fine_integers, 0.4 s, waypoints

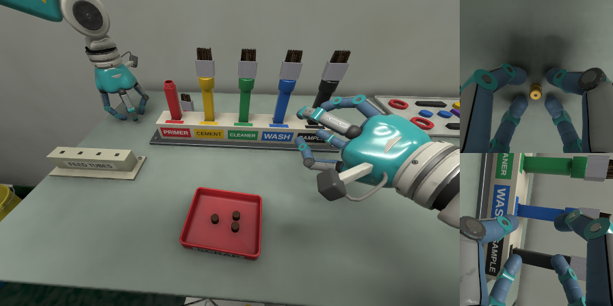R 397 -68 107, 79 56 -26, 55 -45 70, 50, tips 0 -32 123, 32 0 123, 0 31 123, -31 0 124. L 488 368 12, 0 1 -100, 75 -66 -1, 31, tips 0 22 123, 22 0 123, 0 -22 123, -22 0 123. Base. Head 12 46. Camera 154 17 269, 68 15 -72, 22 -98 0
39681,-6796,10662,18173,15771,18337,4961,0,-3154,12304,3152,0,12327,0,3147,12316,-3137,0,12356,48758,36795,1212,-28561,-12914,-52,3076,0,2218,12280,2209,0,12301,0,-2198,12304,-2168,0,12277,0,0,0,2177,8022

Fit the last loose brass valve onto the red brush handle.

39709,-6785,10657,18178,15774,18333,4969,0,-3139,12308,3249,0,12328,0,3145,12322,-3126,0,12362,48710,36871,1372,-28569,-12917,-32,1737,0,1529,12283,1418,0,12311,0,-1414,12314,-1542,0,12285,0,0,-3,2172,8018
